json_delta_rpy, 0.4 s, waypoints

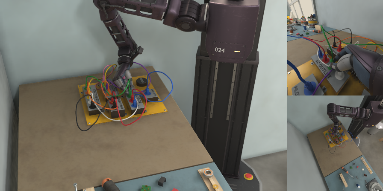R 171 -371 50, 38 52 -76, 84 -53 6, 0, tips 17 33 104, 13 50 107, 5 38 53, -8 36 47, -18 35 43. Base. Camera 1349 -5 829, -81 -21 -55, -24 97 -1

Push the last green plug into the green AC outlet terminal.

{"arm": {"position": {"x": -1.6, "y": 2.0, "z": -3.7}, "rotation": {"roll": 0.2, "pitch": 0.5, "yaw": -7.7}, "thumb": {"thumb_x": 1.0, "thumb_y": 33.3, "thumb_z": -20.0}, "index": {"index_x": 8.4, "index_y": -39.2, "index_z": -24.0}, "middle": {"middle_x": 0.0, "middle_y": -0.1, "middle_z": 0.0}, "ring": {"ring_x": -0.2, "ring_y": -0.7, "ring_z": 0.3}, "little": {"little_x": 0.3, "little_y": 0.0, "little_z": 0.1}}, "base": {"forward": 0.1, "left": -0.1, "turn_left": 0.0}}
